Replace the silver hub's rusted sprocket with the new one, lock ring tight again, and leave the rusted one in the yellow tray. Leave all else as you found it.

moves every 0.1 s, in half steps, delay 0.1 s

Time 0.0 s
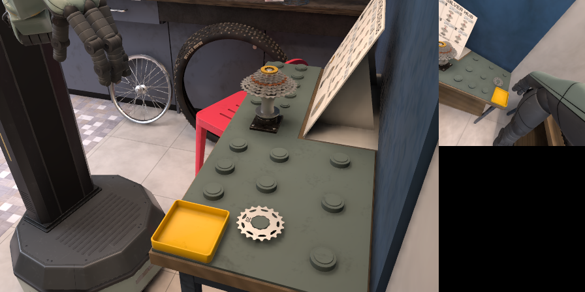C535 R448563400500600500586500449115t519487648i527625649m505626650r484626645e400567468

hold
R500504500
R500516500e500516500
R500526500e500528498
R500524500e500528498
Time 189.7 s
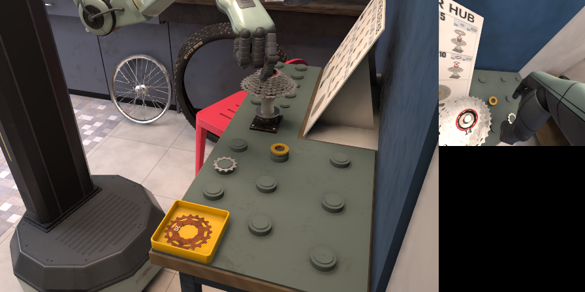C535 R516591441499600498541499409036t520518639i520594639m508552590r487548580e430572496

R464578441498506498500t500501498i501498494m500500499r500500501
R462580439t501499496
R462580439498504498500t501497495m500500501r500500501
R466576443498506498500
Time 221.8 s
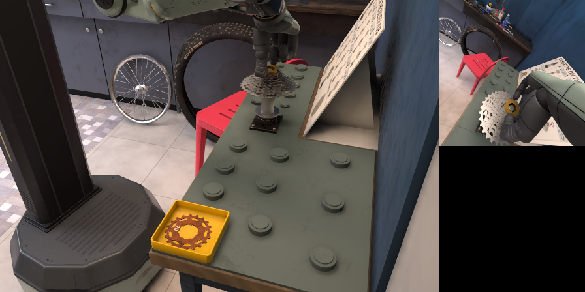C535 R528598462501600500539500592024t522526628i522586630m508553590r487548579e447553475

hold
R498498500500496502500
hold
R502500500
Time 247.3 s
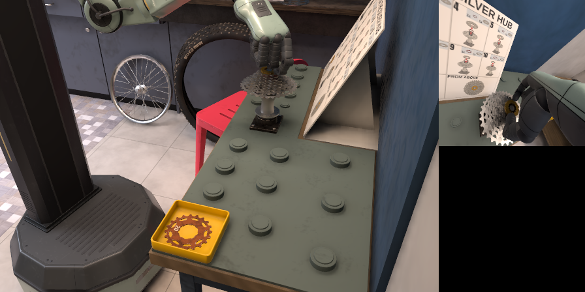C535 R528598462501600500545500411018t519530629i523582631m508553580r486550571e431572503

R500502502500546502500
R500502502500546502500t507518493i503482493m500501499r500500499
R500502502500546502500
R500502502500546502500t508519492i502482492m500501498r500501499
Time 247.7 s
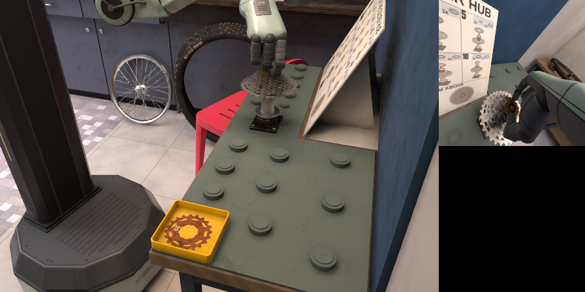C535 R528598462501600500512500401018t517530629i525581631m508553579r486550570e438568504

R502502502500546502500
R502502502500538502500t509520491i501481491r500501499
R500500500500500500500
Rt512521491i502480490m500500499r500500499
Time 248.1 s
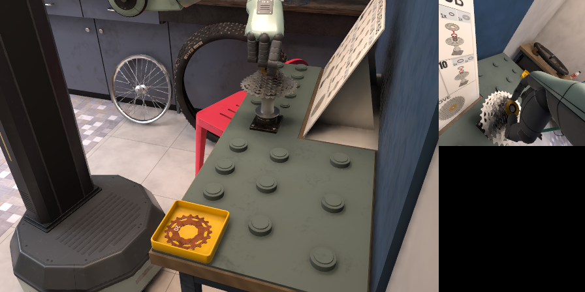C535 R528598462500600500487500401018t515530629i524581631m508554578r486551569e446563504

hold
Rt511522490i503479490m500500499r500500499
hold
hold
hold
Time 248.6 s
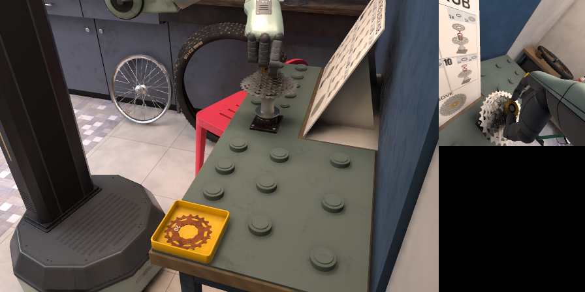C535 R528598462500600500493500400018t518530630i526581631m508554577r486551568e444564504

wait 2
Rt508517494i501484493
Rt503505498i500495498
Rt500499500i500501500
hold
Rt500498500
Rt500498500i499503500m500499502r500499502
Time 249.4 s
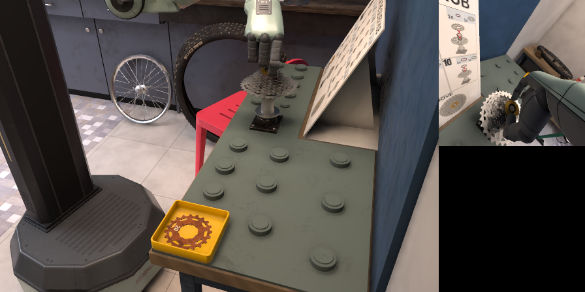C535 R528598462501600500492500400019t518529630i526581631m508554577r486551568e444564504

Rt501495500i499506500m500499504r500499503
Rt502494499i498507499m500500507r500499506
Rt503496499i498505499m500500507r500498507
Ri498502499m500500507r500499506
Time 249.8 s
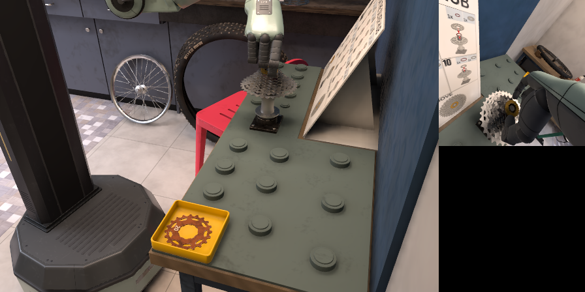C535 R528598462501600500491500400029t520523629i524589630m508553583r486550574e444564504

R500496500m500499506r500499505
R500486500t501501500i499500500
R500474500500496500500
R500460500500488500500r500500501
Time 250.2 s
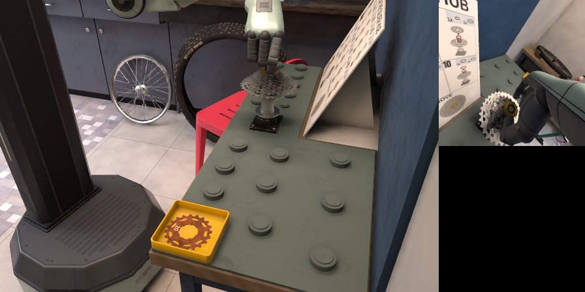C535 R528596462500600500492500400028t522523629i522589630m508552589r486549579e444564504

R498446502500478500500
R488438504500472502500
R478438507500472502500
R468444513500474500500
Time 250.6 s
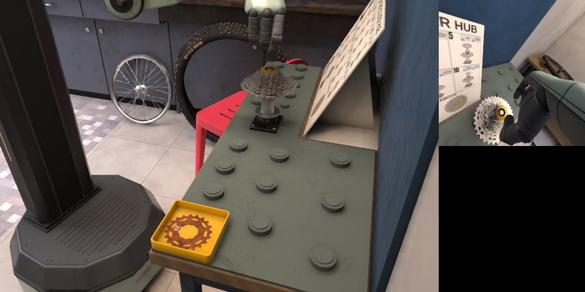C535 R526584463500600500509500400028t522524629i522589630m508552589r486549579e443565504

R464452515500478500500
R470464511500484500500
R480478507500490502500
R492490504500494502500
